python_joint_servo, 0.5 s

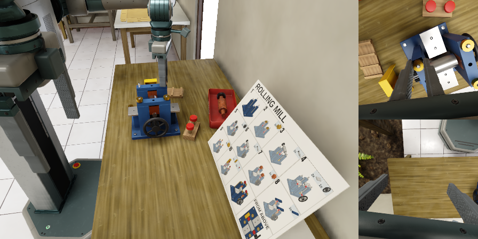R joints 12 110 6 125 -64 93 -146, 368 -477 1139, 0 0 -100, 0 100 0, 128. L joints 90 19 -86 110 91 -94 -96, 519 13 978, 0 0 -100, -10 -99 0, 22. Torso joints 700. Base. Camera 593 -789 1424, -1 79 -62, 100 2 0
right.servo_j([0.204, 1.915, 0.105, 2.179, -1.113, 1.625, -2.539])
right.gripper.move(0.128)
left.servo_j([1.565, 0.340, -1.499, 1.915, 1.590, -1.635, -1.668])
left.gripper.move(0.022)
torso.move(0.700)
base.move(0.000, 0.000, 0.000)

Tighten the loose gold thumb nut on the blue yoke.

right.servo_j([0.205, 1.915, 0.104, 2.179, -1.113, 1.625, -2.539])
left.servo_j([1.567, 0.335, -1.501, 1.918, 1.586, -1.638, -1.682])
left.gripper.move(0.033)
